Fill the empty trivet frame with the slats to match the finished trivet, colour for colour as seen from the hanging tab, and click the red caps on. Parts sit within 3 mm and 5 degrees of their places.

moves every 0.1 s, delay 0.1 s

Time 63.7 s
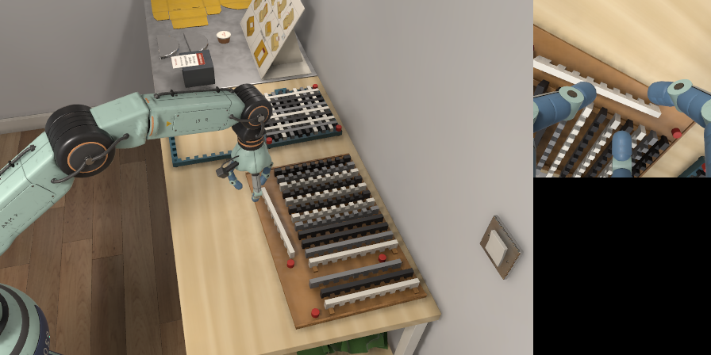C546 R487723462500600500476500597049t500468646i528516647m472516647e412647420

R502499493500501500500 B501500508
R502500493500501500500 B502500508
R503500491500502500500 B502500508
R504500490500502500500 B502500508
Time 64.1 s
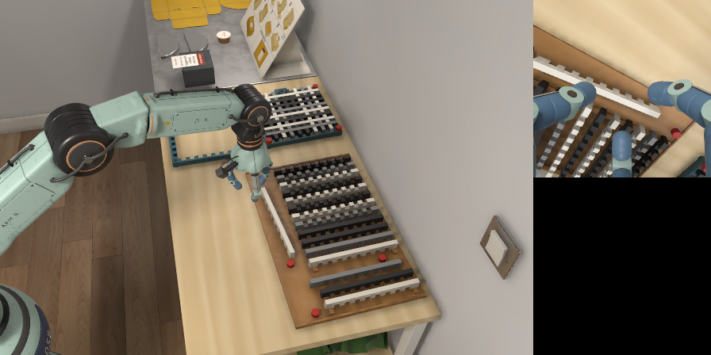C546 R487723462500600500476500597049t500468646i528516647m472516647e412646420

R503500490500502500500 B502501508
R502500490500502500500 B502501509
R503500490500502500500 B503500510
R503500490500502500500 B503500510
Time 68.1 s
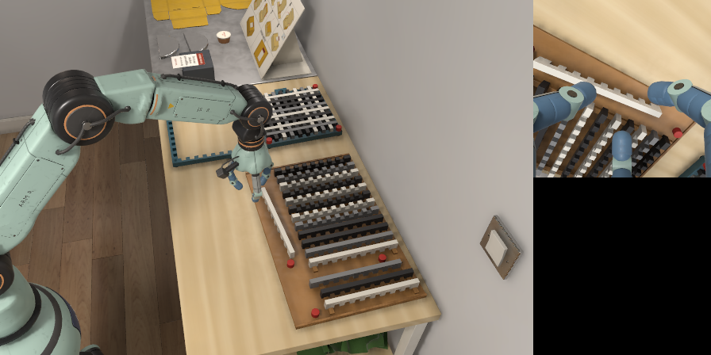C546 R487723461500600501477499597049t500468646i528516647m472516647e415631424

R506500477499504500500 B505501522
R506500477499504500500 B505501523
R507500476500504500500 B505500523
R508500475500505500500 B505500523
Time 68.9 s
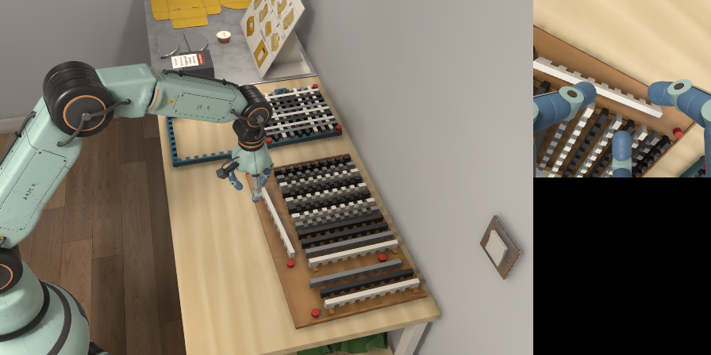C546 R487724461500600500477500597049t500468646i528516647m472516647e415628426

R508499474500505500500 B506501524
R508500474499505500500 B506501523
R508501475499505500500 B506501524
R507500475500505500500 B506501524
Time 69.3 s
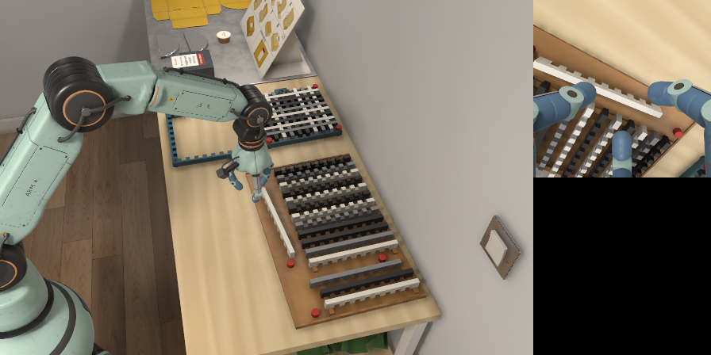C546 R488723462500600500476500597049t500468646i528516647m472516647e415626428

R507499474500505500500 B506501524
R507500474500505500500 B505501524
R508500474500505500500 B505501525
R508500474499505500500 B506501525
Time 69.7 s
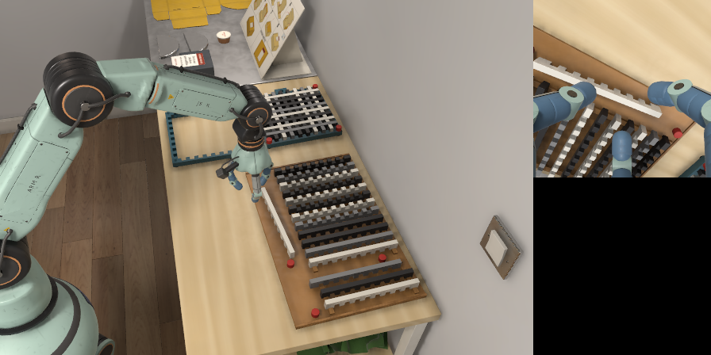C546 R487723461500600501477499597049t500468646i528516647m472516647e415625429

R508500473499505500500 B506501525
R508500474500505500500 B506501525
R508500473500505500500 B506501525
R507500473500505500500 B506501525
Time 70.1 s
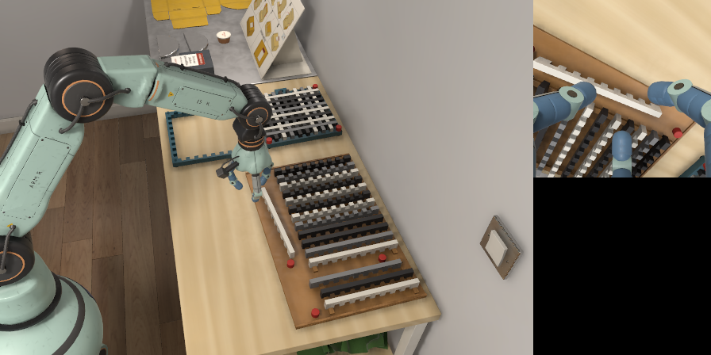C546 R487723461500600500477499597049t500468646i528516647m472516647e415624430

R507500474500505500500 B506501525
R508500473500505499500 B506501525
R509500473499505499500 B506500525
R508500473499505500500 B506500525
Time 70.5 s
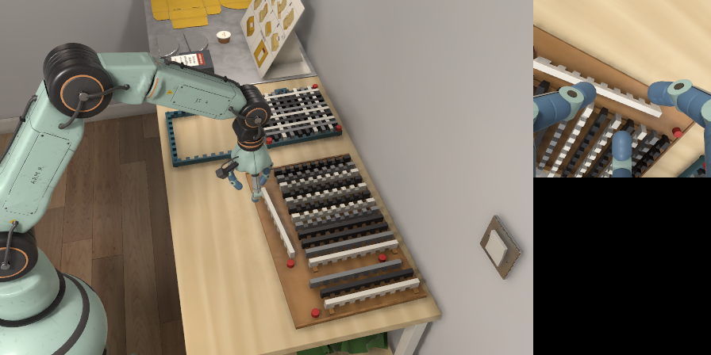C546 R487723461500600501477499597049t500468646i528516647m472516647e415623432

R508500473500505500500 B506501526
R508500473500505500500 B506501525
R507500473499505500500 B506501525
R508500473500505500500 B506501525
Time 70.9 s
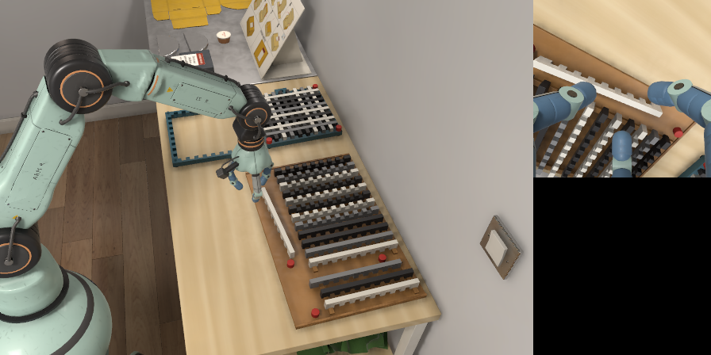C546 R487723461500600500477500597049t500468646i528516647m472516647e415622434

R509500472500505500500 B506501526
R508500472500505500500 B506501526
R507500473499505500500 B506501526
R508500473499505500500 B507501526
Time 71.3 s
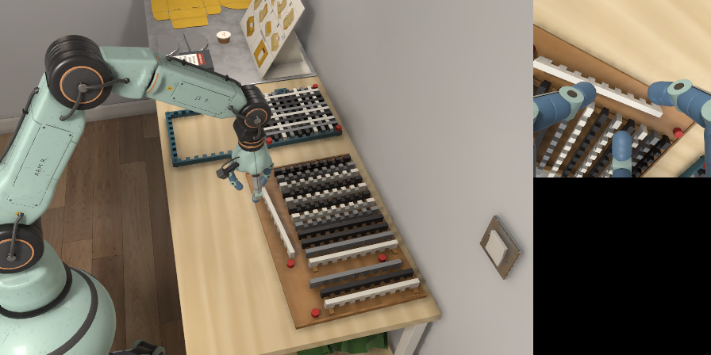C546 R487723461500600501476499597049t500468646i528516647m472516647e415621435

R508500473500505500500 B506501526
R508500473500505500500 B506501526
R508500472500505500500 B506501526
R508500471500506500500 B507501526
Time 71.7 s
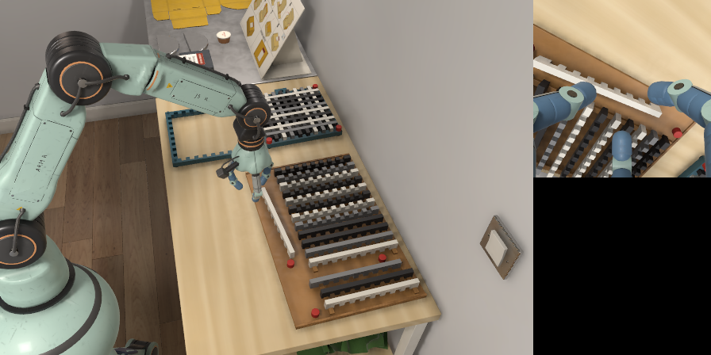C546 R487723461500600500476500597049t500468646i528516647m472516647e414620437

R508500472499506500500 B506501526
R508500473499505500500 B506501526
R508500473500505500500 B506501526
R508500473500505500500 B506501525
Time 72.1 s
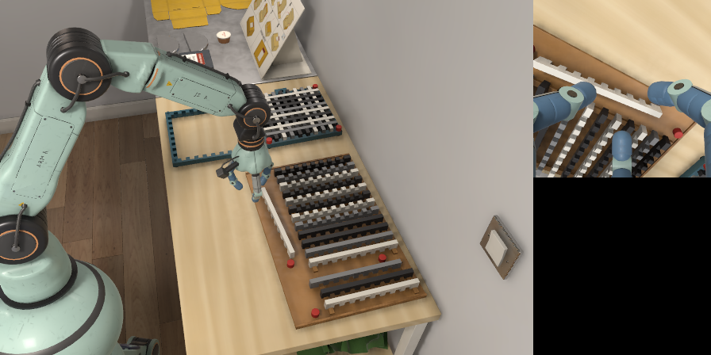C546 R487723461500600500476500597049t500468646i528516647m472516647e414619439

R508500473500505500500 B506501526
R508500472500505500500 B506501526
R508500473499505500500 B506501525
R508500473499505500500 B506501525
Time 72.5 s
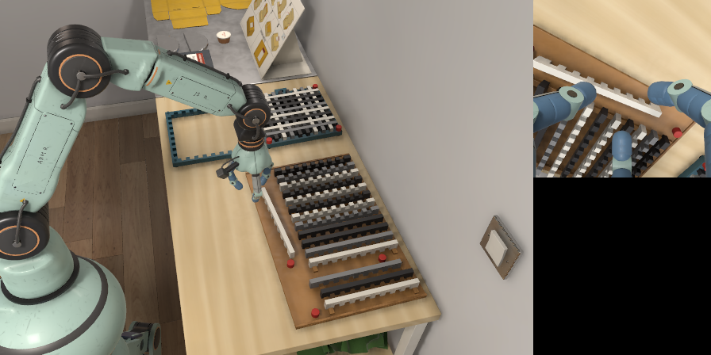C546 R487723461500600501476499597049t500468646i528516647m472516647e414619441

R508500473500505500500 B506501526
R508500473500505500500 B506501526
R508500473500505500500 B506501525
R508500473500505500500 B506501525
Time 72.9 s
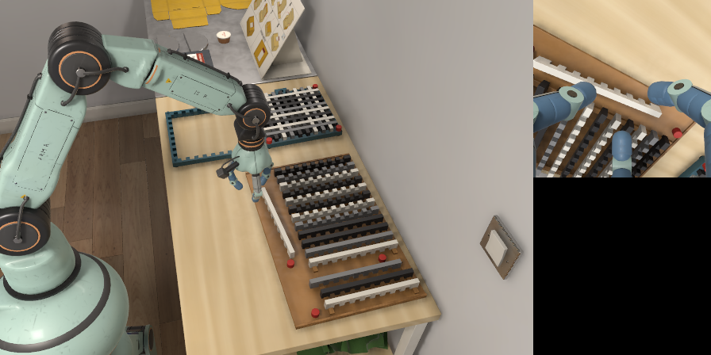C546 R487723461500600500476499597049t500468646i528516647m472516647e414619443

R508500474499505499500 B506501525
R508500473499505499500 B506501525
R507500475500505500500 B506501524
R507500473500505500500 B506501525
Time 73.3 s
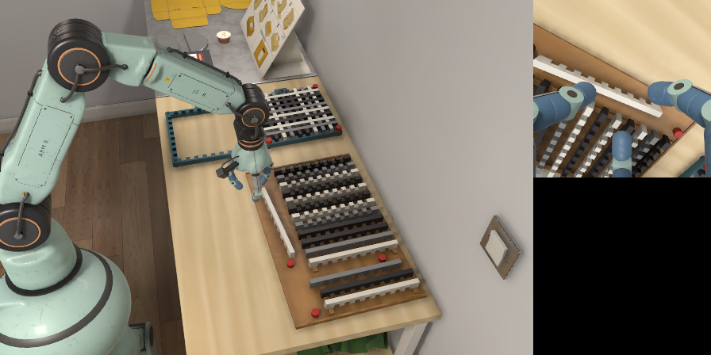C546 R487723462500600500476500597049t500468646i528516647m472516647e413618444

R508500474500505500500 B506501525
R508500475500505500500 B506501524
R508500474500505500500 B506501524
R507500474499505500500 B506501524
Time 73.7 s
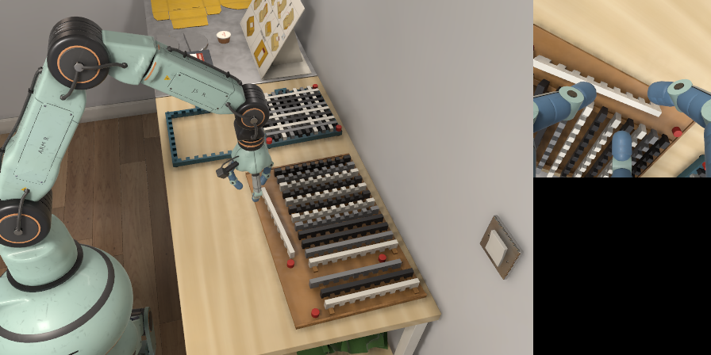C546 R487723462500600501476499597049t500468646i528516647m472516647e413618446

R507500474499505500500 B506501524
R507500475500505500500 B505500524
R508500475500505500500 B505500524
R508500475500504500500 B506501523
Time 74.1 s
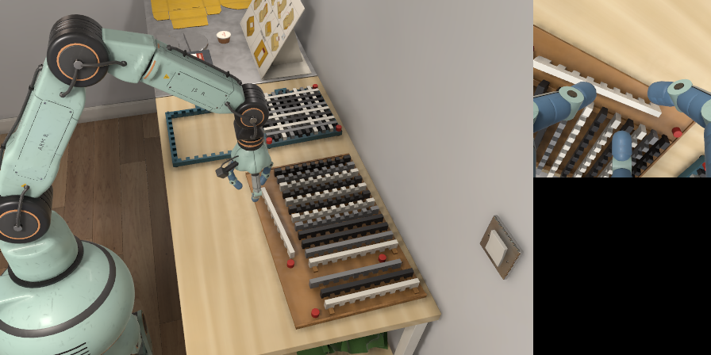C546 R487723462500600500477500597049t500468646i528516647m472516647e413618448

R507500476500504500500 B506501523
R506500476499505500500 B506501523
R508500475499505500500 B505501524
R508500476500504500500 B505501523
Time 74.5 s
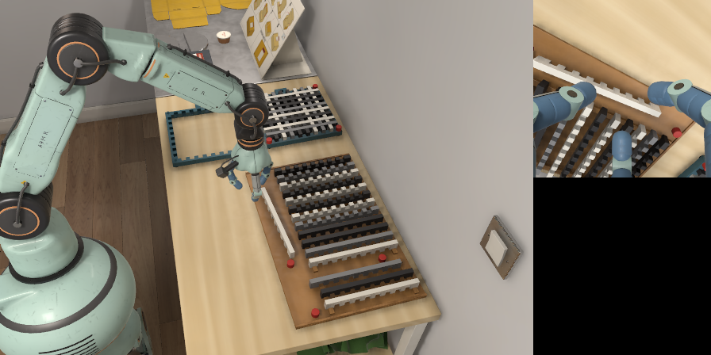C546 R487723462500600500477500597049t500468646i528516647m472516647e413618449

R507500476500504500500 B505501522
R506500477500505500500 B505501522
R507500478500505500500 B505501522
R507500477500504500500 B505501522
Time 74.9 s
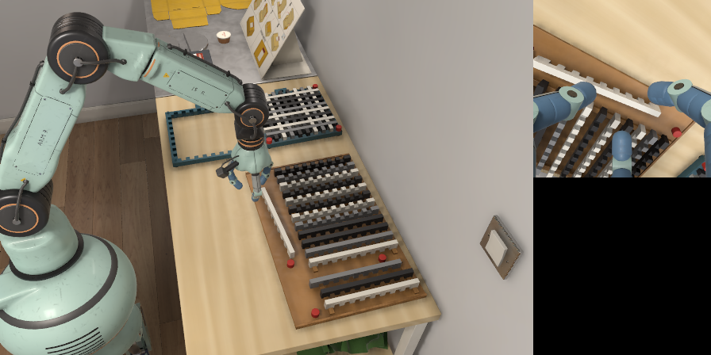C546 R487723462500600501476499597049t500468646i528516647m472516647e412618450

R507500476499504500500 B506501522
R507500476499504500500 B506500521
R507500478500504499500 B505500521
R507500479500504499500 B504501521
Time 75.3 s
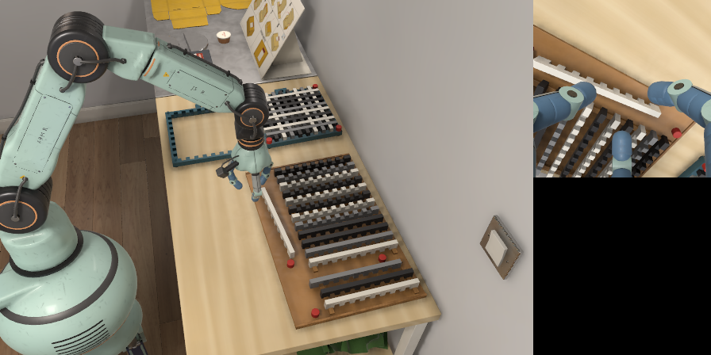C546 R487723462500600500476500597049t500468646i528516647m472516647e412618452

R506500478500504500500 B505501520
R506500478500504500500 B505501520
R506500480500504500500 B505501520
R507500479499504500500 B505501520
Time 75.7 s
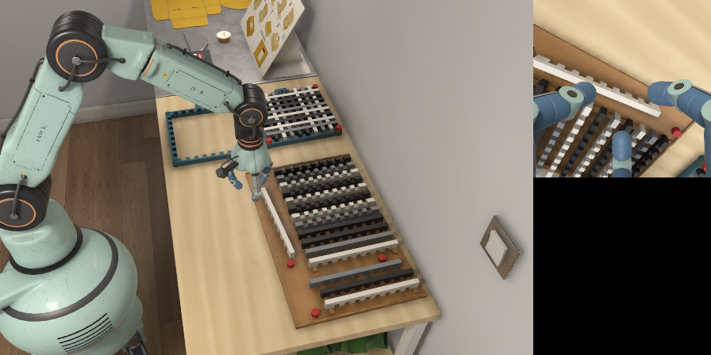C546 R487723462500600501476499597049t500468646i528516647m472516647e412619453

R507500479499504500500 B504500519
R506500480500504500500 B504500519
R506500480500504500500 B504501519
R506500480500504500500 B505501519
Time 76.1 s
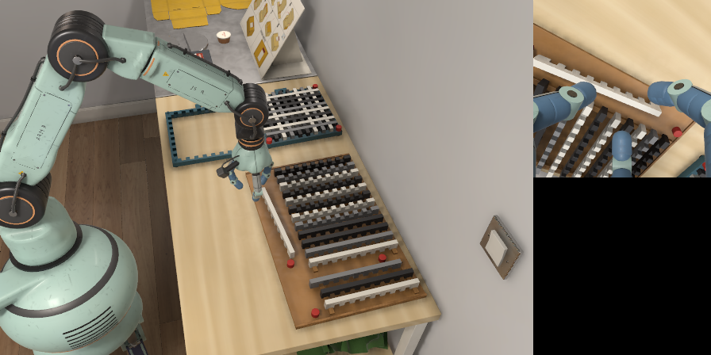C546 R488723462500600500476500597049t500468646i528516647m472516647e412619453

R505500481500504500500 B505501518
R505500481500503500500 B504501518
R506500481500503500500 B504500518
R506500481500504500500 B504500517
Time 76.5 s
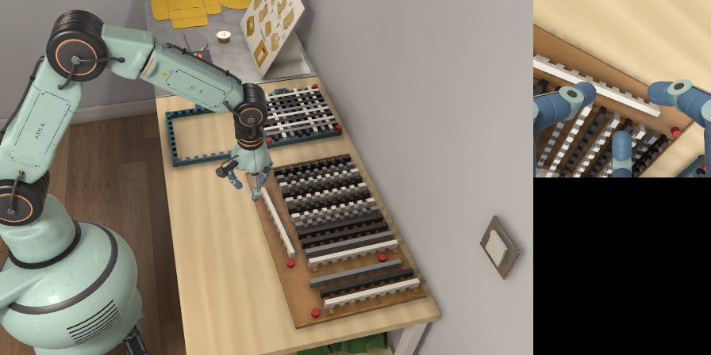C546 R487723462500600501476499597049t500468646i528516647m472516647e411619454

R506500482499504500500 B504501517
R505500484499503500500 B504501516
R505500483500503500500 B504501516
R505500483500503500500 B504500516
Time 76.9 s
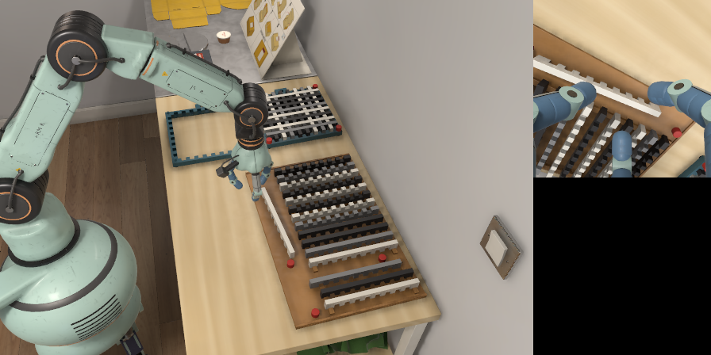C546 R487723462500600500476500597049t500468646i528516647m472516647e411620455

R505500483500503500500 B504500516
R505500484500503500500 B504500515
R505500484500503500500 B503501515
R504500485500503500500 B503501515
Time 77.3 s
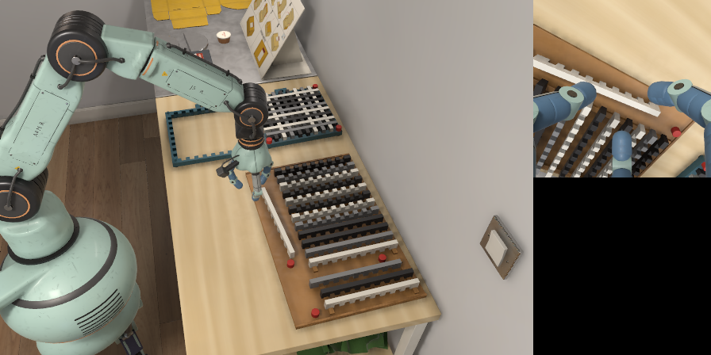C546 R487723462500600500476500597049t500468646i528516647m472516647e411620455

R505500485500503500500 B503501514
R505500485500503500500 B503500514
R505500485500503500500 B504500514
R504500486 B504500513
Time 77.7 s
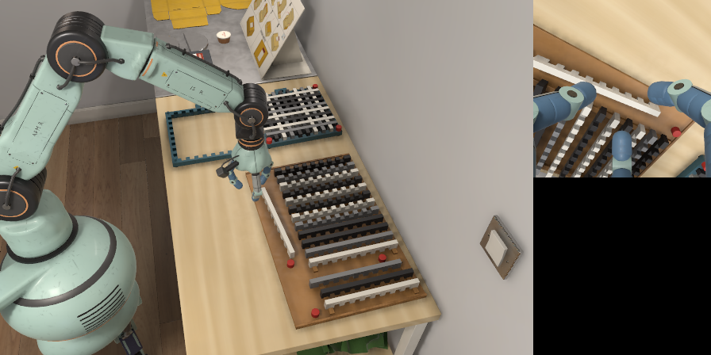C546 R487723462500600501476499597049t500468646i528516647m472516647e411621455

R503500488499502499500 B503501512
R504500487499503499500 B503501513
R504500486500503500500 B503501513
R504500487500502500500 B503500512
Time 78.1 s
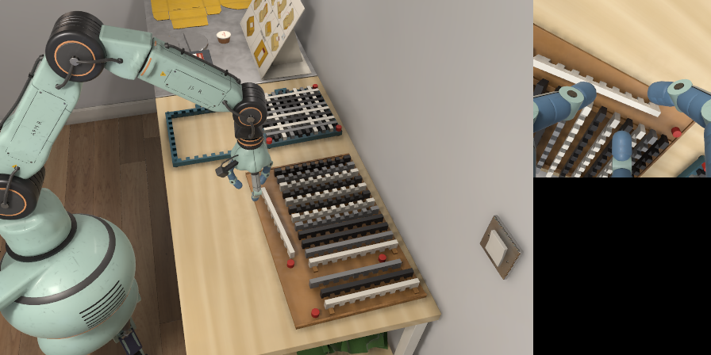C546 R487723462500600500476500597049t500468646i528516647m472516647e410621456

R504500488500502500500 B502500511
R504500489500502500500 B502500510
R504500489500502500500 B502500510
R503500490500502500500 B503501510
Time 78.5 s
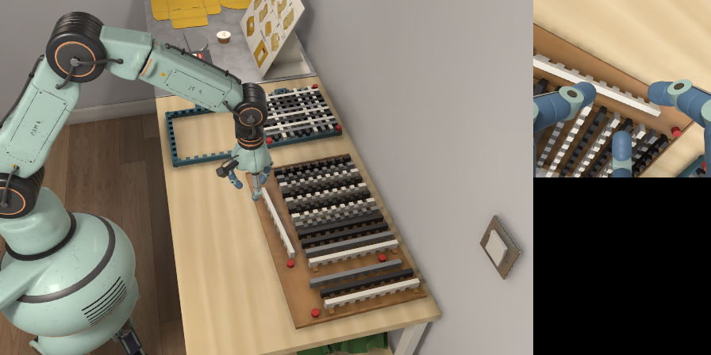C546 R487723462500600500476500597049t500468646i528516647m472516647e410621456

R503500490500502500500 B503501510
R502500490500502500500 B502500509
R503500490500502500500 B502500509
R504501491 B502500509
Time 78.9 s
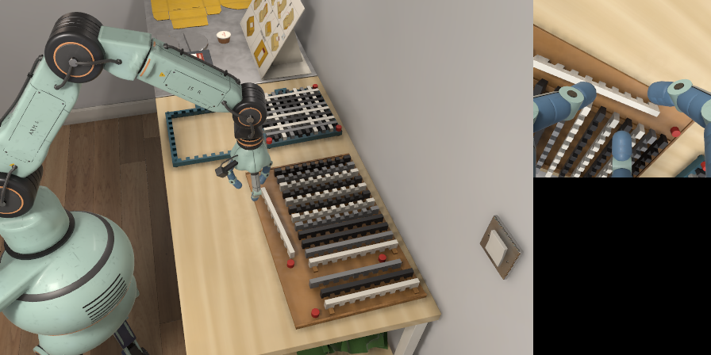C546 R487723462500600501476500597049t500468646i528516647m472516647e410621456

R503500492500501500500 B502500508
R502499492500502500500 B502500508
R502500493 B502501507
R502500493499501500500 B501501507
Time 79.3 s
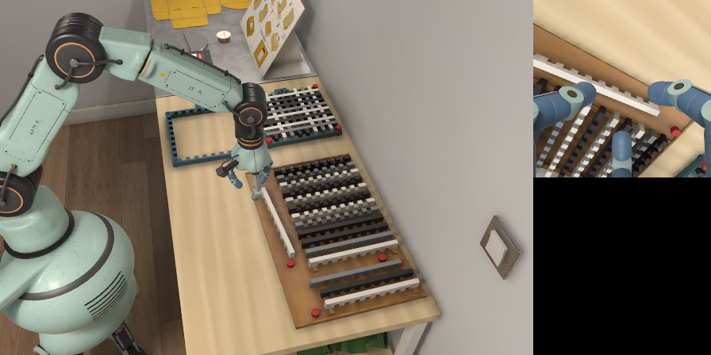C546 R487723463500600501476499597049t500468646i528516647m472516647e409622457

R502500492499501500500 B501500506
R503500492500502500500 B501500506
R502500494 B502500506
R501500496500501500500 B502500505
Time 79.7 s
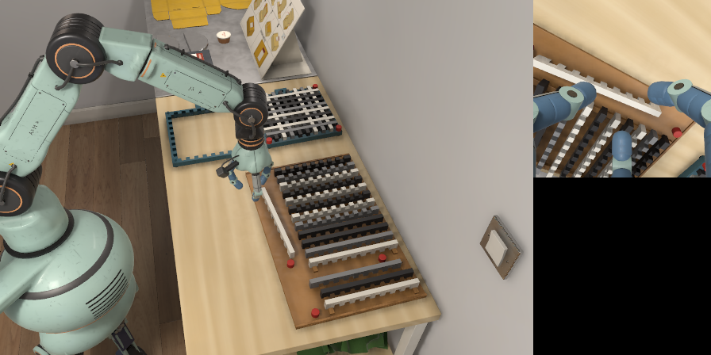C546 R487723462500600500476500597049t500468646i528516647m472516647e409622456

R501500496 B501500505
R502500496500501500500 B501500504
R502501495 B501500504
R501500496500501500500 B501500503
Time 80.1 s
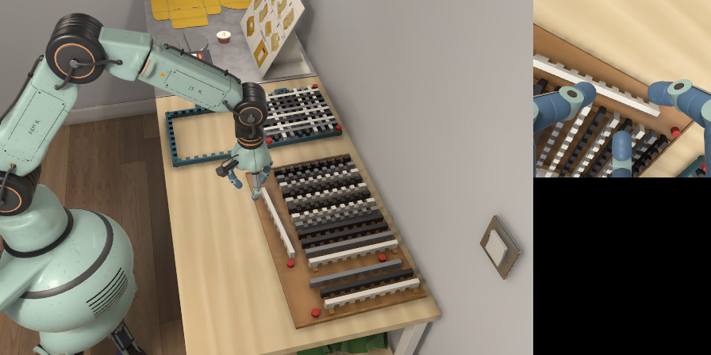C546 R487723462500600500476500597049t500468646i528516647m472516647e409622457

R501500497 B500500503
R501500497 B500500503
hold
R500500499 B501500502
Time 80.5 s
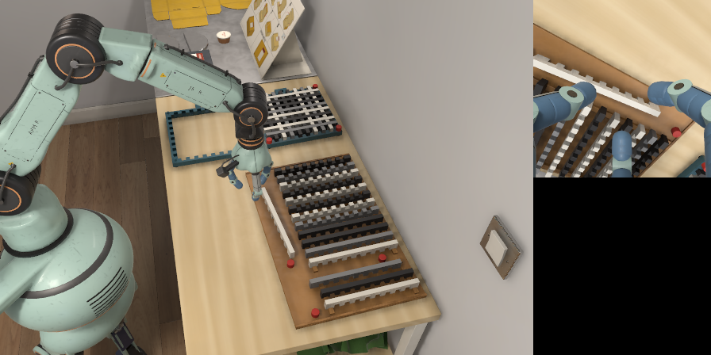C546 R487723462500600500476500597049t500468646i528516647m472516647e409622457

R500500499
R500500499500501500500
R501500499
R501500499
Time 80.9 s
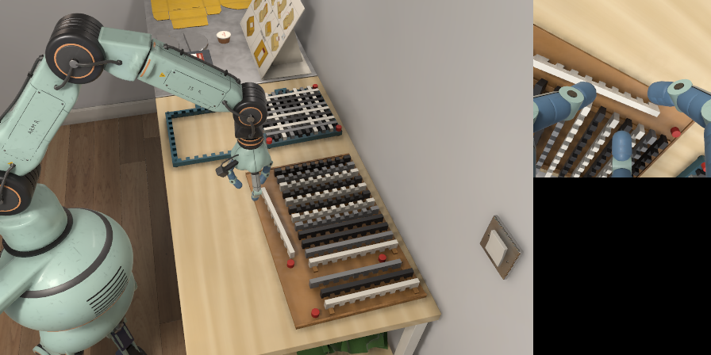C546 R487723462500600500476500597049t500468646i528516647m472516647e409623457

hold
hold
B499499500
B495495500
B487487500
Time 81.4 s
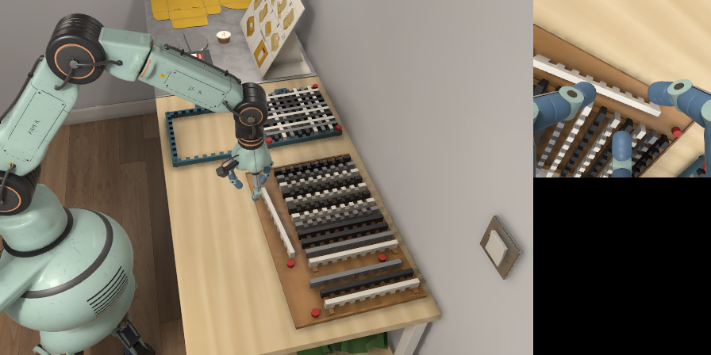C546 R487723462500600500476500597049t500468646i528516647m472516647e409623457

B479479500
B474474500
B474474500
B478479500
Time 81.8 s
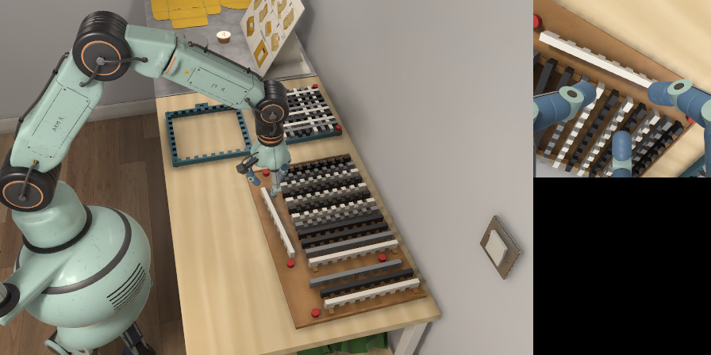C546 R501724465500600500476500597049t500468646i528516647m472516647e420623459

B487487500
hold
hold
hold
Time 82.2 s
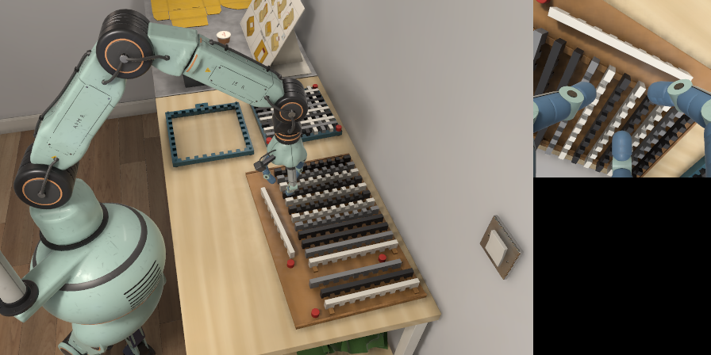C546 R507723467500600500476500597049t500468646i528516647m472516647e429623461

hold
hold
hold
hold
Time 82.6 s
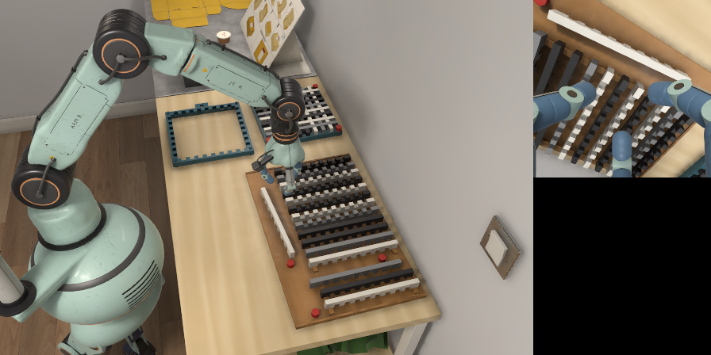C546 R507723466500600500476500597049t500468646i528516647m472516647e429623461

R512506503
R527514505
R539520508
R545522509
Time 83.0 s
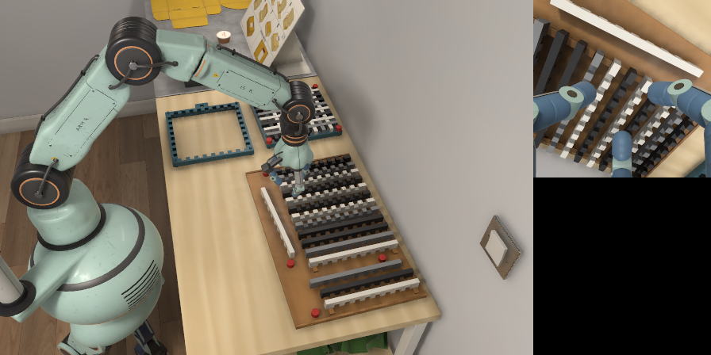C546 R514727468500600500476500597049t500468646i528516647m472516647e434627462

R547524510
R546523509
R541521508
R532516506
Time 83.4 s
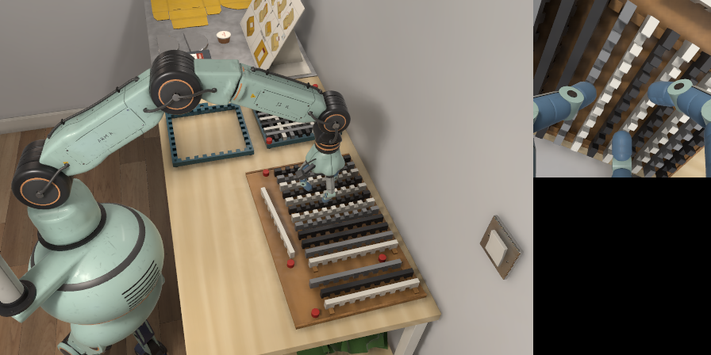C546 R534737471499600500476500597049t500468646i528516647m472516647e450646463

R518509504
hold
hold
hold
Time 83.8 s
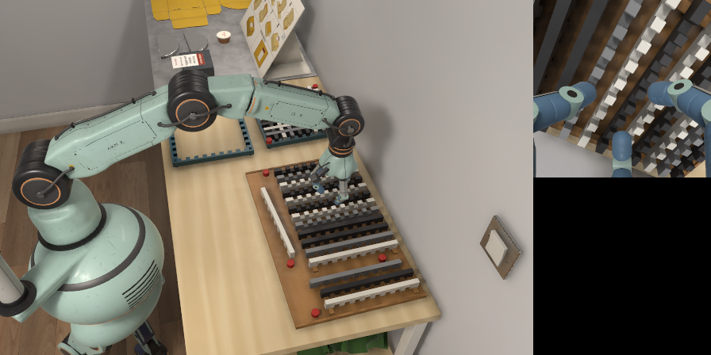C546 R540740473500600500476500597049t500468646i528516647m472516647e457658463

Rt500510500i501501500m499501500
Rt500516501
Rt500516500i501501500m499501500
Rt500510500
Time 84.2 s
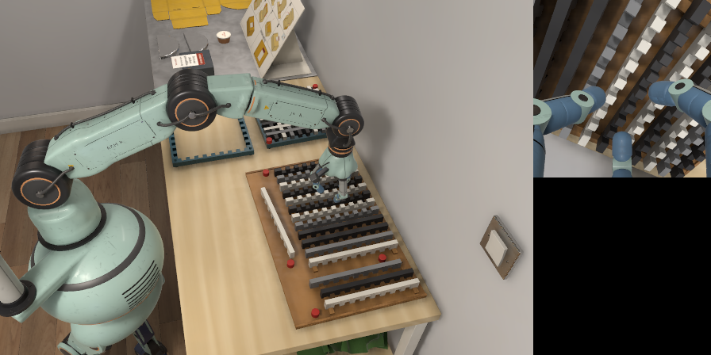C546 R541740473500600500476500597042t500479647i529517647m471517647e456657463

hold
hold
hold
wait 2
R504505501
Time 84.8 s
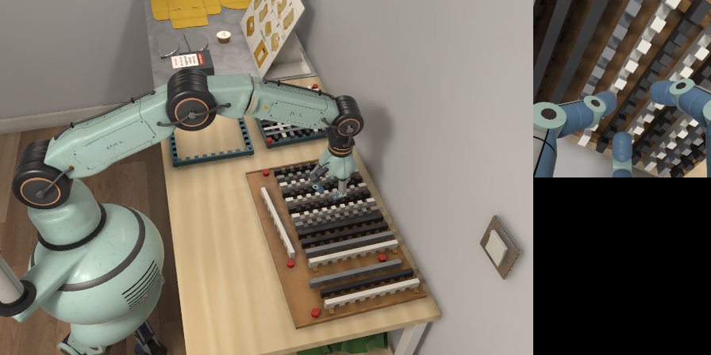C546 R541740473500600500476500597038t500486647i529517647m471517647e456657463

R508510502
R507517502
R503522501
R501521501
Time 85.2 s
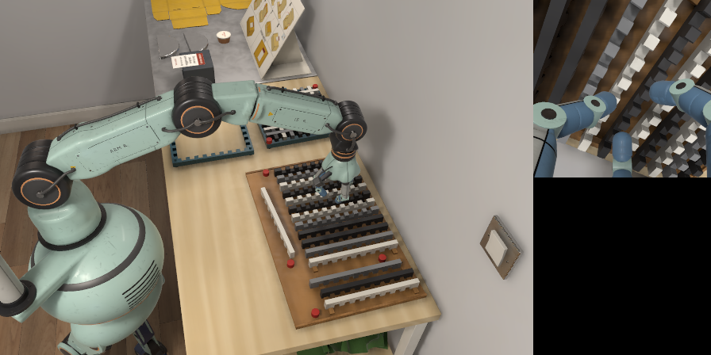C546 R543746473500600500476500597038t500486647i529517647m471517647e459662464

R500516501
R500510500
hold
hold
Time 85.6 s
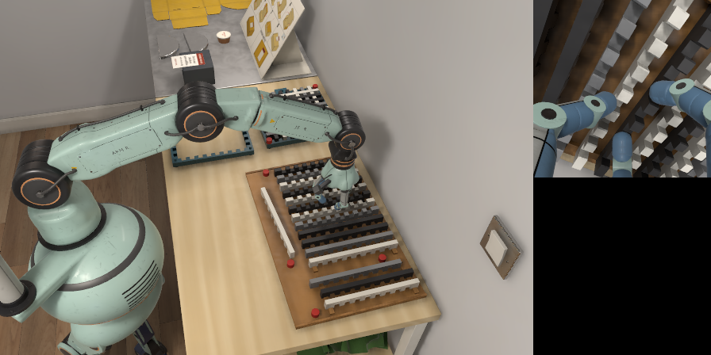C546 R543752473500600500476500597038t500486647i529517647m471517647e460666464

hold
R499504500
R498509500500500499500
R498511500
R500509500
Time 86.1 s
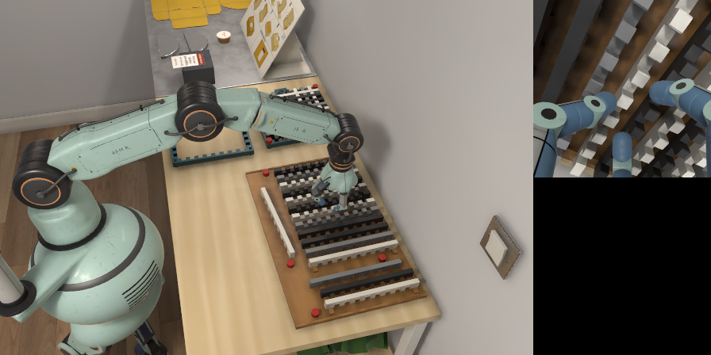C546 R543755473501600500476500597038t500486647i529517647m471517647e460665464

R500507500
R500505500
hold
R500501500
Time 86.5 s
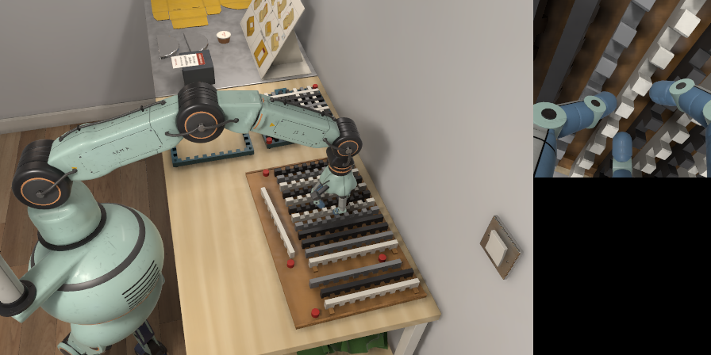C546 R542757473501600500476500597038t500486647i529517647m471517647e460666464

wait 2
Rt500506500i496497500m504497500
hold
Ri496498500m504498500
Rt500504499i497498500m503498500
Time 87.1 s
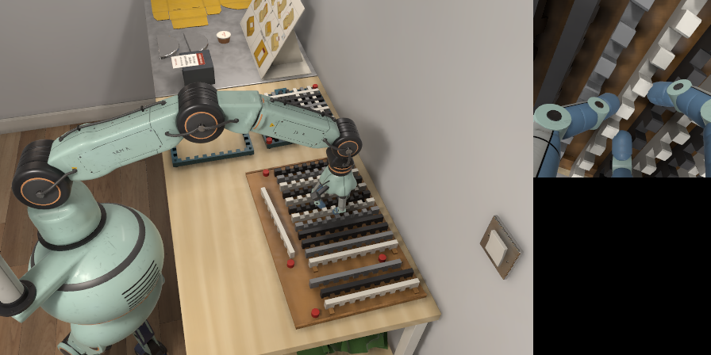C546 R543757473501600500476500597033t500490647i527515647m473515647e460667464

Rt500506498i495497500m505497500
Rt500507496i495496499m505496499
Rt500508495i494495498m506495498
Rt500509495i495494498m505494498
Rt500509495i496492497m504493497
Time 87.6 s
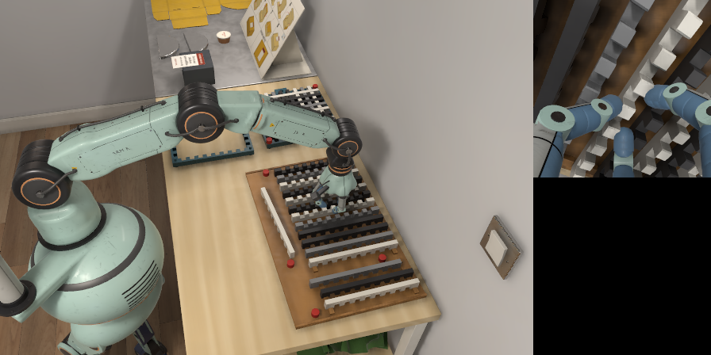C546 R543757473501600500476500597027t500492646i524515647m476515647e460667464

hold
hold
R500490500
R499480502
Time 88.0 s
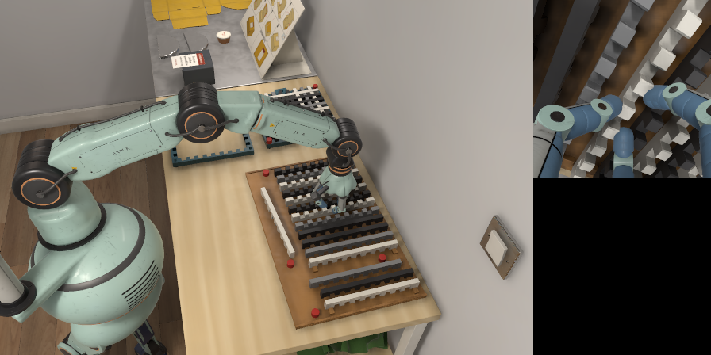C546 R542757473501600500476500597027t500492646i523515646m477515646e460667464

R494475508500504500500
R486476517500509500500
R478481527500513500500
R473489533500516501500
